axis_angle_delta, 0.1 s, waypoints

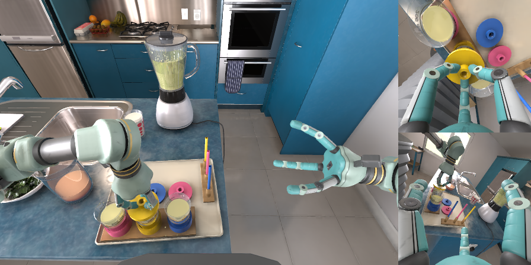R 393 -211 292, 21 98 1, 98 -21 0, 142, tips 0 -82 146, 71 41 147, -71 41 146. L 358 155 152, 0 0 -100, 100 -1 0, 18, tips 0 16 145, 15 -8 146, -15 -8 145. Base. Head 0 43. Camera 108 -1 643, 73 0 -68, 0 -100 0

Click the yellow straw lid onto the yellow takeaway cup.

right position: -0.1 0.0 0.0; rotation: 0.04 0.94 -0.33 0.4; thumb: 0.0 0.1 0.0; index: 0.0 0.0 0.0; middle: 0.0 0.0 0.0
left position: -0.1 0.0 -2.9; rotation: -0.06 -0.91 0.40 0.4; gripper: 0.4; thumb: 0.0 -2.3 -1.3; index: -3.0 1.8 -2.3; middle: 2.9 1.5 -2.1
base: 0.0 0.0 0.0
head: 0.4 -0.1
